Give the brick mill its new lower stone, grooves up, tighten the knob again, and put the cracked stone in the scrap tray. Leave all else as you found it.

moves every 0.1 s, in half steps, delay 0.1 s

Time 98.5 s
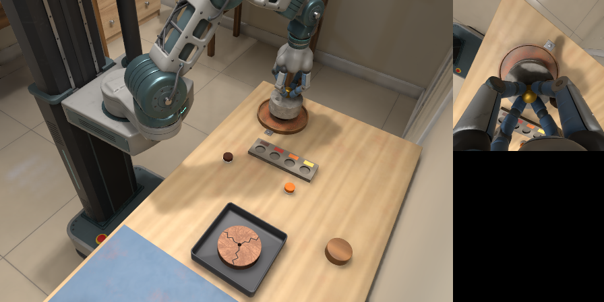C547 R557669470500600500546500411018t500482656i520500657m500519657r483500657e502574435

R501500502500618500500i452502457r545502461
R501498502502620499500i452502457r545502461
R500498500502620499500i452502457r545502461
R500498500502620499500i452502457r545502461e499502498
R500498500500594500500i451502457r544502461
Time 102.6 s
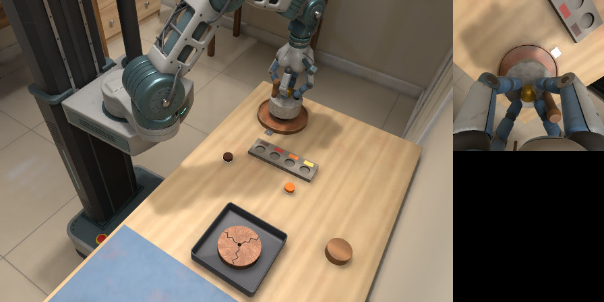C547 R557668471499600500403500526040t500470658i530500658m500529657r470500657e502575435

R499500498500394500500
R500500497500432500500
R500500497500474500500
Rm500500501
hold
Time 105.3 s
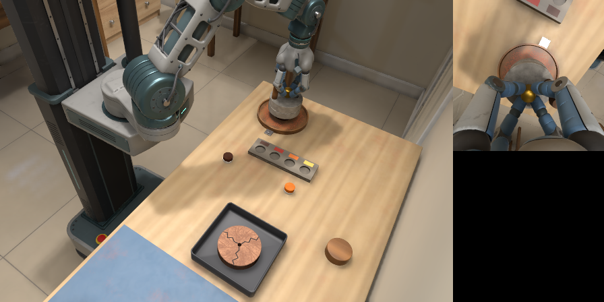C547 R558669471499600500456499590018t500480656i519500657m500517658r482500657e502575435

R497498497500616500500e497502497
R497498497498618501500
R496498498498618501500
R496498498498616501500
R496498498498616501500
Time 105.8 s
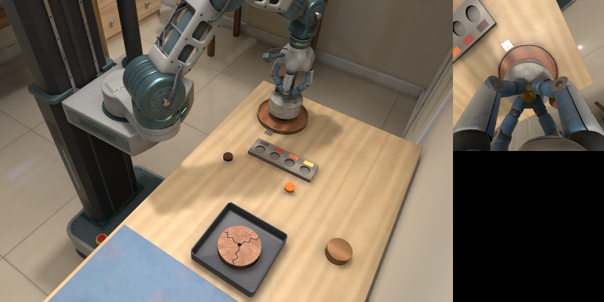C547 R558669471500600501556499583018t500481656i519500657m500517658r482500657e502575435

R496498498498616501500
R494498500498616501500e497502500
R496498501500616500500
R496498501500616500500
R496498501501616502500
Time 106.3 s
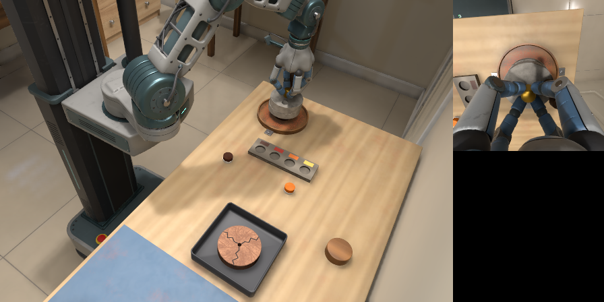C547 R558669470501600500600499493018t500481656i519500657m500517658r482500657e501575435

R496498501501616502500
R497498503501616502500t500532478m500453457
R497498503501618502500
R497498503501618502500e499502498
R497498503500616500500
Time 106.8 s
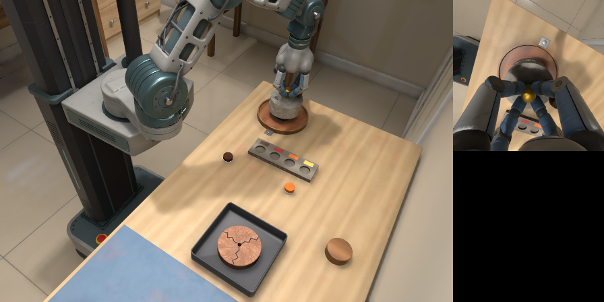C547 R557669470501600500543500410018t500480656i519500657m500517658r482500657e502574435

R500498503500616500500
R500498503501616502500t500529481i456500464m500456462r543500464
R500498503503616500500t500532478i452500459m500453457r546500459
R500498503502614499500
R501498502502590499500e496504495
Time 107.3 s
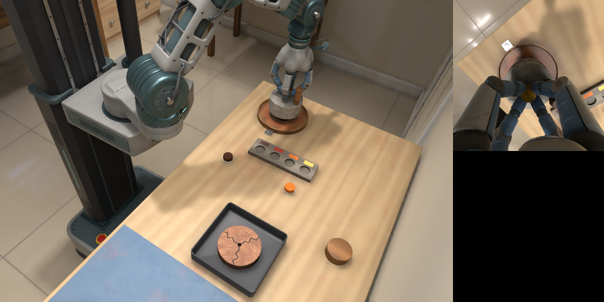C547 R557669471500600499437499422018t500480656i519500657m500517658r482500657e502574436

R501498502500546500500
hold
hold
R500498500502498499500t500525485i461500472m500461470r538500472
R500498500502496499500t500509496i485500493m500485492r514500493
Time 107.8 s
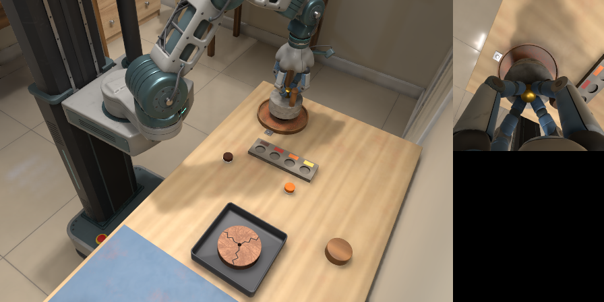C547 R557669471500600499429499430018t500480656i520500657m500517658r482500657e502575436

R500498500502494499500t500499500i501500500m500501500r499500500
R500498500502484499500t500497500i503500500m500503500r497500500
R500500500500448500500t500495500i505500500m500504500r496500500
R500500500500410500500t500491500i509500499m500511499r490500499
R500500500500390500500t500494500r491500500
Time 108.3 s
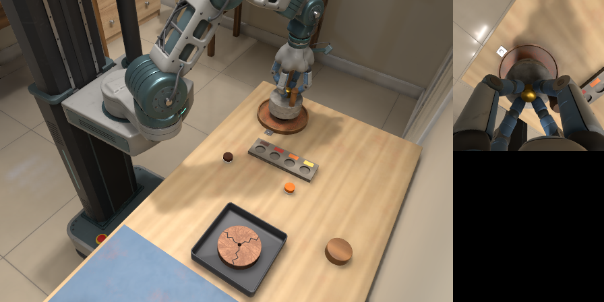C547 R557669471500600500459500409031t500474657i526500658m500524658r476500657e502574435

R500500500500386500500i504500500m500506499
R500500500500386500500m500502500
R502500499500386500500
R503500497500386500500
R503500500500386500500t500500501
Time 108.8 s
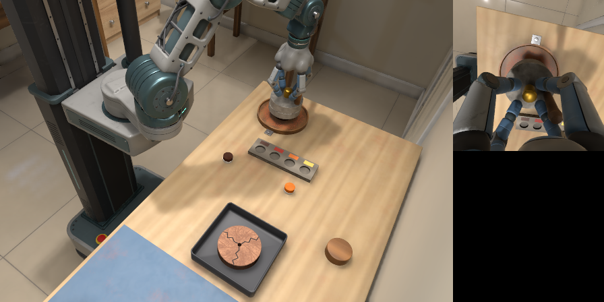C547 R557669470500600500565500424040t500471657i530500657m500530657r470500657e502574435

R503500500500386500500e500510497
R501500502500386500500
R501500502500386500500
R501500504500386500500
R500500503500384500500
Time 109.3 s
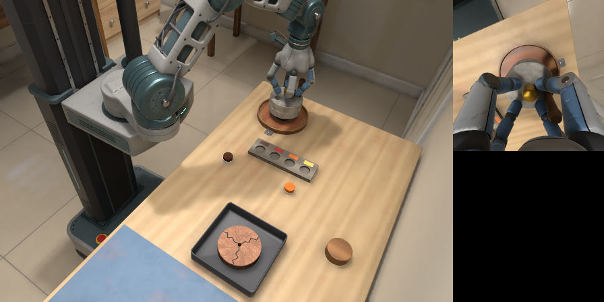C547 R558669470500600501600500507040t500471658i530500657m500530657r470500657e502575435

R498500501500384500500
R500500503498384501500m500499500
R500500503497386500500
R497500503499386498500
R496500501500384500500
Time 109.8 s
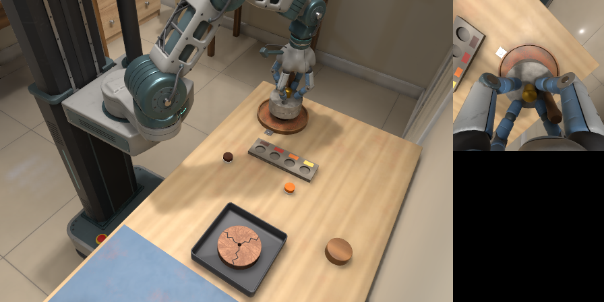C547 R558669470500600501535499594040t500471658i530500657m500530658r470500657e502575435

R496500501498384501500e497506500
R498500501498386501500
R497500500500386500500
R497500500500386500500
R497500500500386500500
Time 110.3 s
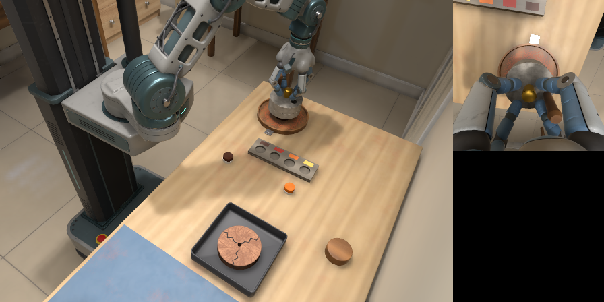C547 R558669471499600500445500584040t500471658i530500657m500530658r470500657e502576435

R497500497500384500500
R497502497500384500500
R499502496500386500500
R500500497500386500500e493504495
R500500497500394500500
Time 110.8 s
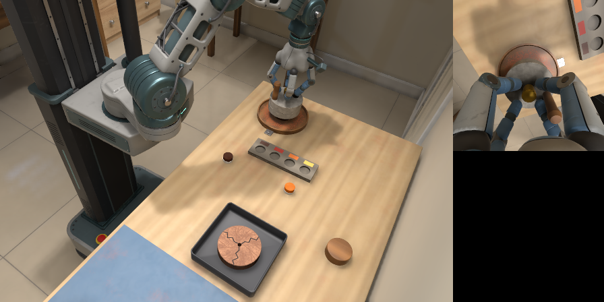C547 R558669471499600500400499495040t500471658i530500657m500530658r470500657e502576435

R499500496500432500500
Rm500499499
hold
hold
hold
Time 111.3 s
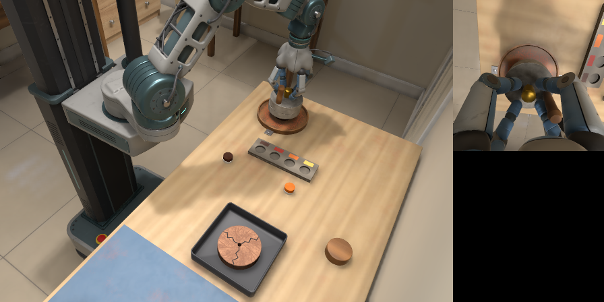C547 R557669471500600499406500466039t500471658i530500657m500529657r470500657e502576435

hold
Rt500506500i495500500m500496500r504500500
hold
Rt500506500i495500500r505500500
R502500499t500506500i495500500m500495500r505500500
Rt500506500i495500500m500495500r505500500
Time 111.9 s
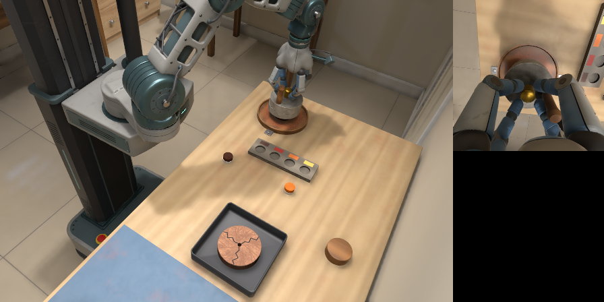C547 R557669470500600499406499466031t500477658i525500657m500528658r474500657e502576435

Rt500501500i495500500m500494500r505500500
Rt500500499i495500500m500493499r505500500
Ri499500500m500493499r502500500
Rm500493499r500500499
Rm500494499r499500499
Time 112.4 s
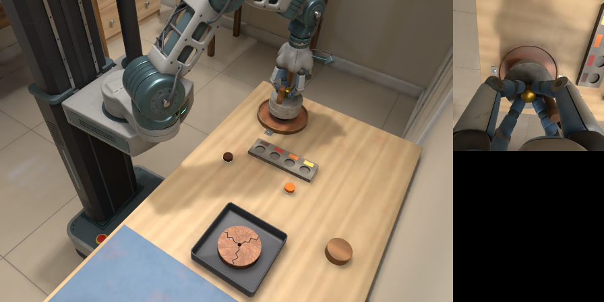C547 R557669471500600499406500466024t500478658i521500658m500521658r478500658e502576435

Rm500493499
Rt500508496i488500494m500488494r512500495
Rt500521488i468500480m500469480r531500482
Rt500532479i455500464m500455463r545500466
R502498499502524499500t500534476i453500459m500453458r547500460
R502498499502568499500t500533477r546500461
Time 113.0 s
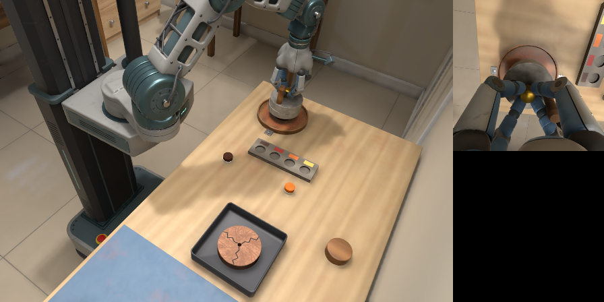C547 R557669470500600499404500472018t500481656i518500657m500518657r481500656e502576435

R503498500500602500500i454500460m500454459
R503498500500614500500
R502498499499616498500
R502498499499616498500e500506500
R502498499500618500500
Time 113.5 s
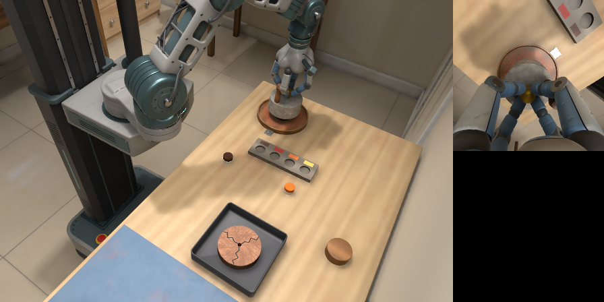C547 R557669471499600499423500564018t500481656i518500657m500518657r481500656e502576435

R502498499502618499500
R502498499499618498500
R502498499499618498500
R502498499500616500500
R500498497500616500500
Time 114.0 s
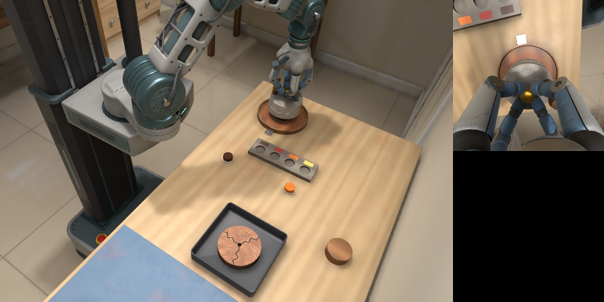C547 R557669471500600501517499599018t500481656i518500657m500518657r481500656e502575435

R500498497498618501500
R500498497498618501500e500502500
R500498497498618501500
R500498497500618500500
R500498497500618500500
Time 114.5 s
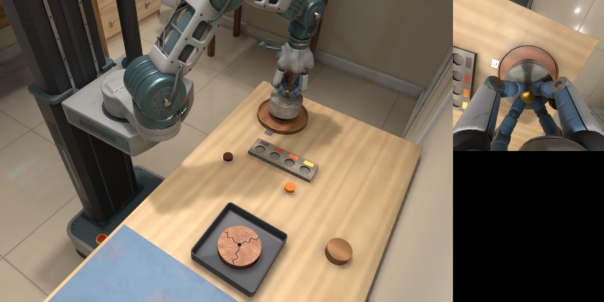C547 R558669471500600500594500534018t500481656i518500657m500518657r481500656e502575435

R500498497500616500500
R500498497501616502500
R499498498501618502500t500532478i454499460r546499460e500504497
R499498498501618502500
R499498498500616500500
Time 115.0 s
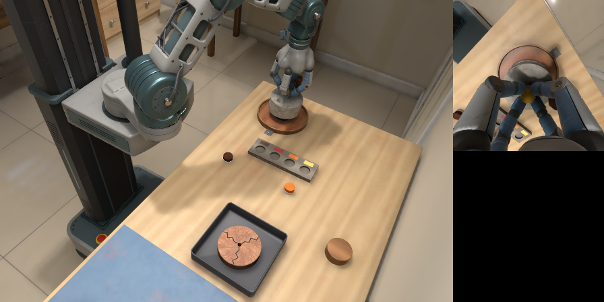C547 R558669471501600500577500436018t500481656i518500657m500518657r481500656e502575435

R499498498500616500500
R499498498501616502500
R499498498501616502500
R500498500500616500500
R500498500502616499500e497504497
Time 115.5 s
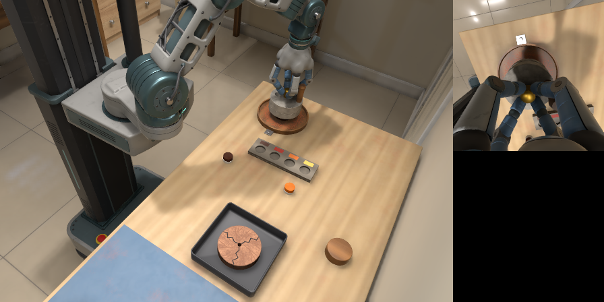C547 R558669470500600499482499402018t500481656i518500657m500518657r481500656e502574436

R500498500502616499500
R500498500502590499500
R500498500500546500500
Rt500530480i456499464m500456462r545499463
Rt500525485i462499472m500461470r539499471
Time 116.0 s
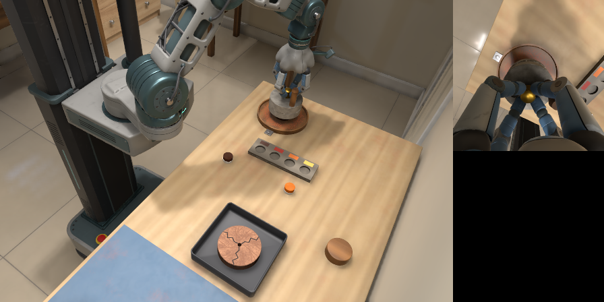C547 R558669470500600499428499430018t500481656i518500657m500518657r481500656e502575436

Rt500528483i459499469m500459467r542499468
Rt500531480i455499463m500455461r545499462
Rt500532478i454499460m500453458r547499459
Ri454499460r547499459
Rt500532479i454499461r547499460
Ri454499461m500454459r547499460
Ri454499461r547499460
Ri454499461r547499459
Ri454498461r547499459
Rt500525485i463499473m500462471r538499472
Rt500509496i486499493m500485493r515499493
R500496500502498499500t500499500i501500500m500501500r499500500
R500498500502494499500t500497500i503500500m500503500r497500500
R500498500500484500500t500495499i504500499m500504499r495500499
R500500500500448500500t500491500i510500500m500510499r492500500
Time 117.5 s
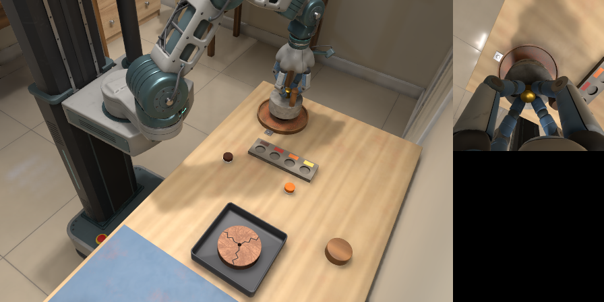C547 R558669470500600500431500428024t500478656i521500657m500521658r478500657e502574435

R500500500500410500500t500493501
R499500498500390500500t500497501i506500501m500506500
R500500500500386500500
R500502500500386500500
R501500502500386500500
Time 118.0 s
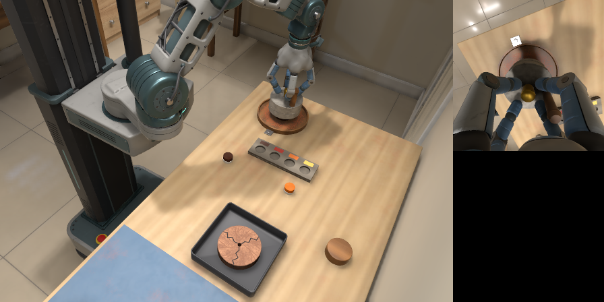C547 R557669470500600500509500400040t500471657i530500658m500530657r470500657e502574435

R501500502500386500500m500500501e499504498
R501500502500386500500
R501500502500386500500
R503500503500386500500m500499500
R503502503500386500500
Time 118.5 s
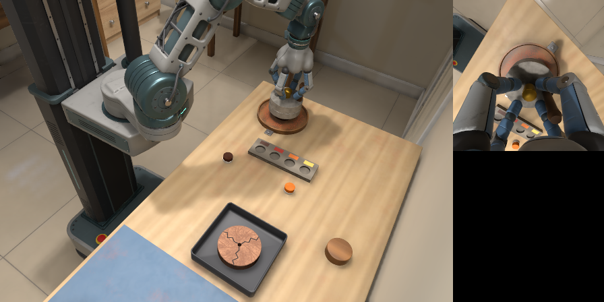C547 R557669470500600500590500456041t500471657i530500658m500531658r470500657e502574435

R500502503500384500500
R500500503500384500500e499506498
R498500504500384500500
R497500503498386501500
R498500501498386501500m500498499
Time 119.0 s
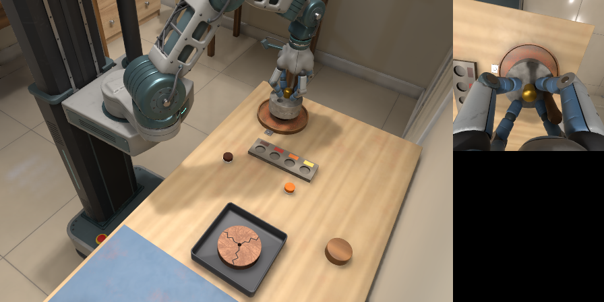C547 R558669470500600501583499556041t500471657i530500658m500531658r470500657e502575435

R498500501500386500500
R497500503500384500500
R496500501499384498500
R496502501499384498500e494506500
R497500500500386500500
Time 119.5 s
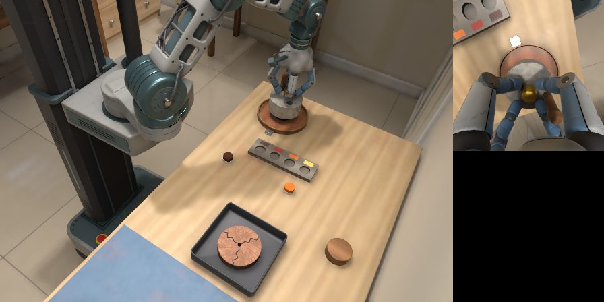C547 R558669471500600500494500600040t500471657i530500658m500530657r470500657e502575435

R497500500498386501500
R497502500498386501500
R497502497500386500500
R497500497500386500500m500499500
R499500496500386500500
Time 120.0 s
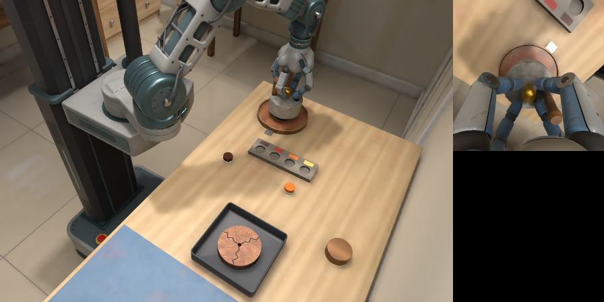C547 R558669471499600500411499546039t500471657i530500658m500529657r470500657e502576435

R500500497500386500500
R500500497502394499500
R500502497502432499500
R500500497499472498500
R500500497m500499500
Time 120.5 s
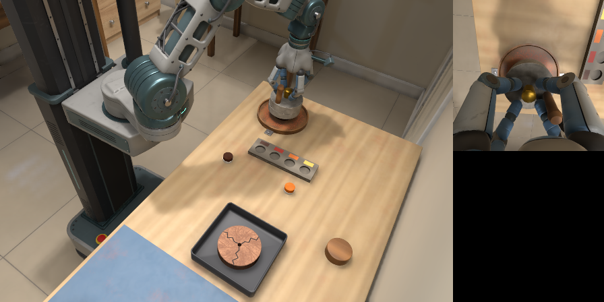C547 R557669471500600500406500467039t500471657i530500658m500529657r470500657e502575435

Rm500501500
hold
Rt500504500i495500500m500495500r504500500
Rm500496500
Rt500504500i494500500m500495500r504500500
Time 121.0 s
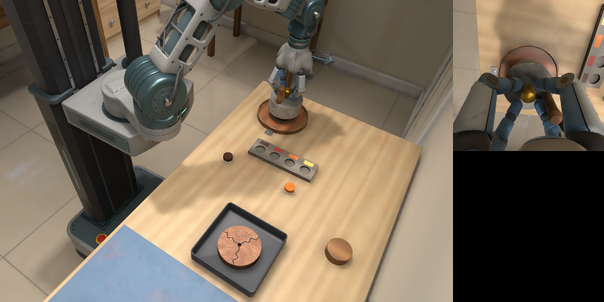C547 R557669470500600499406500466035t500474657i527500658m500527658r473500657e502575436

Rt500504501i494500500m500495500r504500501
Rt500504501i494500500m500494500r504500501
Rt500505500i494500500m500494500r505500500
Rt500506500i494500500m500493500r506500500
Rt500501499i499500499m500493499r506500499
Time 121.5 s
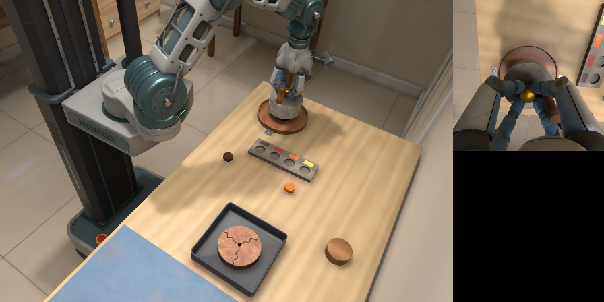C547 R557669470500600499406500466024t500479658i520500658m500522659r478500658e502575436

Ri500500499m500492499r501500499
R500502500501500502500t500509496i487500494m500488494r511500495
Rt500523488i467500481m500470481r531500482
Rt500534479i453500464m500455464r545500465
R500500500500524500500t500536475i450500457m500452457r549500458
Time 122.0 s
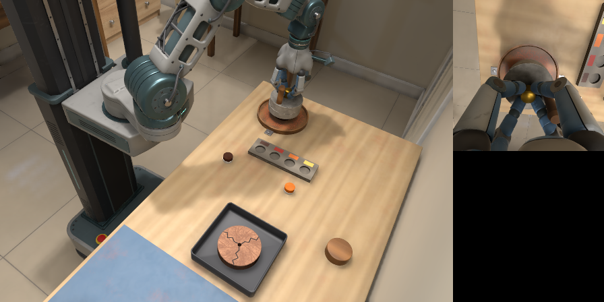C547 R557669470500600500405500468018t500481657i518500657m500518658r481500657e502575435

R500500500500568500500i451500457e496506495
R500500500500602500500
R500500500500614500500
R502500499500616500500
R502500499500616500500
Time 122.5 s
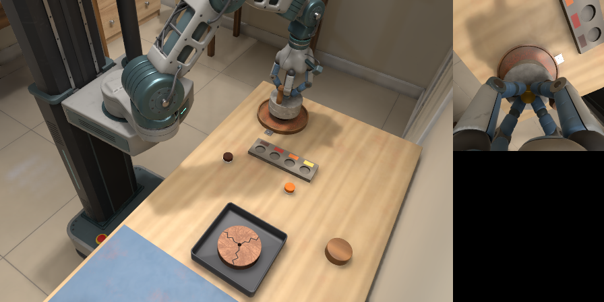C547 R557669471499600500412500548018t500481657i518500657m500518658r481500657e502576435

R502500499500616500500
R502500499499616498500
R502500499499616498500e497502500
R502500499500616500500
R502500499500616500500
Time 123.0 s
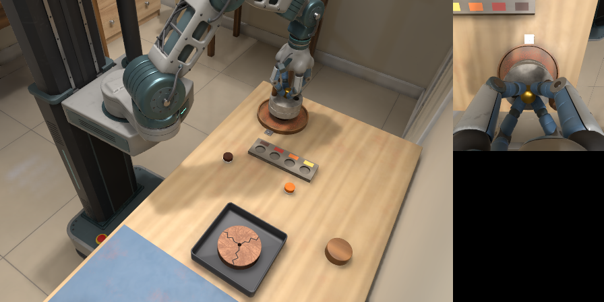C547 R557669471500600500497500600018t500481657i518500657m500518658r481500657e502576435

R502500499500616500500
R502500499500616500500
R500500497498616501500
R500500497498616501500e500502500
R500500497500616500500
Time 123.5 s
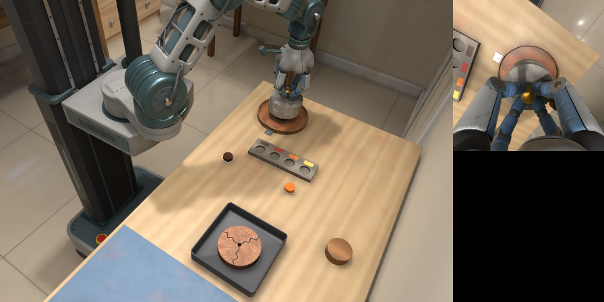C547 R558669471500600500585500553018t500481657i518500657m500518658r481500657e502575435

R500500497500616500500
R500500497500616500500
R500500497500616500500
R500500497501618502500e499502496
R500500497501618502500
